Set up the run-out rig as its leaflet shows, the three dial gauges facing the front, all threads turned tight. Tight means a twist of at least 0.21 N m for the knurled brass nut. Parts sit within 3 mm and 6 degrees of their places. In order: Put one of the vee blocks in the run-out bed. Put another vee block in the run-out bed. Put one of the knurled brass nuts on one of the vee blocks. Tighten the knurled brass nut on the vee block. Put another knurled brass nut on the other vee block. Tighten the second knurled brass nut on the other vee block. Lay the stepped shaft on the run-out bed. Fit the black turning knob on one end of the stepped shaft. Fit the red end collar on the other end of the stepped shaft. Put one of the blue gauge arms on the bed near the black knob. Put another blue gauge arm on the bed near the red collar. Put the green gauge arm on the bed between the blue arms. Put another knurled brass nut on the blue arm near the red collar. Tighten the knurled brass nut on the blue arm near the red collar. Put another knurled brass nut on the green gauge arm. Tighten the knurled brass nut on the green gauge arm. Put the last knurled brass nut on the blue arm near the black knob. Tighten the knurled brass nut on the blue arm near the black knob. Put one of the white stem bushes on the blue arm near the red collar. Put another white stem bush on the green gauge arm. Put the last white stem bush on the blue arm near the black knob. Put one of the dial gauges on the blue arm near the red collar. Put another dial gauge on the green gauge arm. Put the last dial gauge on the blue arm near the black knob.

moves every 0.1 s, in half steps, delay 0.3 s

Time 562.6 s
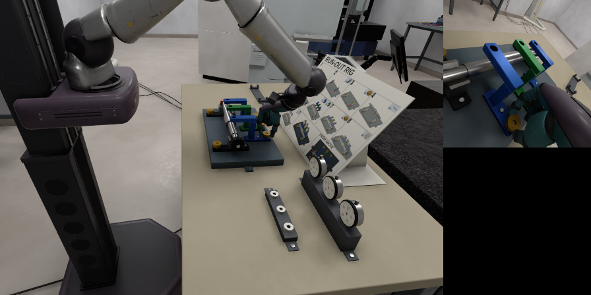C533 R541602433499600499446500584006t504532624i525561625m507544576r491540568l479539561e492493404

Rt510514496i499485495
Rt507504498i500496498
Rt506494500i499505500
Ri499506500
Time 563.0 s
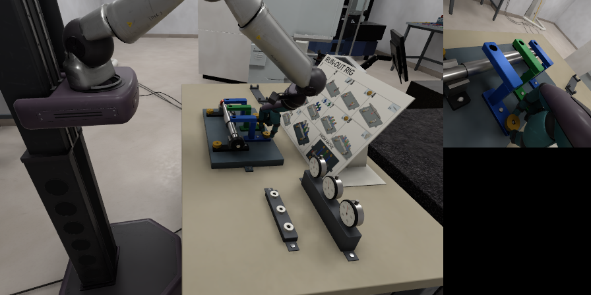C533 R542602434499600500446500584009t509530624i516564625m507544576r491540568l479539561e492493404

R494500500
hold
hold
hold
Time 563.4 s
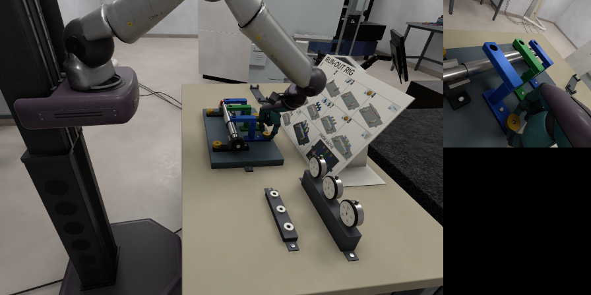C533 R541602433499600500446500584016t514525624i515568625m507544576r491540568l479539561e492493404

hold
Rm500499499r499500498l500500499
hold
Rt500499501i500501501
Rt500494502i501506502m499500506
Rt500484502i501518502m498506525
Rt500472500i504525501m497528544
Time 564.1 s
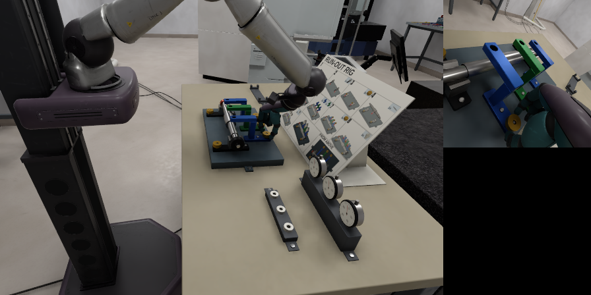C533 R541602433499600499446500584018t515524624i515570625m507543575r490540566l479539560e492493404

Rt500471498i506523499m498555542
Ri506516497m501551524
Rt500490497i505510497m501537509
Rm502518500
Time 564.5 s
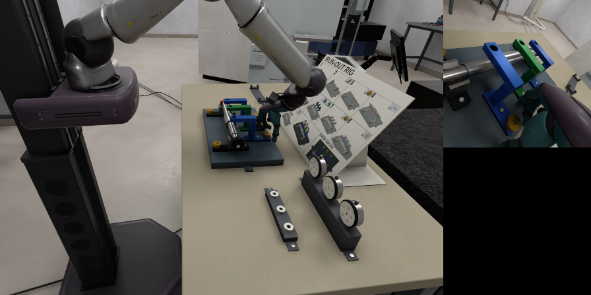C533 R541602433499600500446500584067t515498626i519596627m504563616r490540566l479539560e492493404

Rm501509500
R497500500501500501500t500512501i501496499m501491500
R497500497514500509500t500518502i501491500m500489500
R499502493524500513500t500517501m500489499
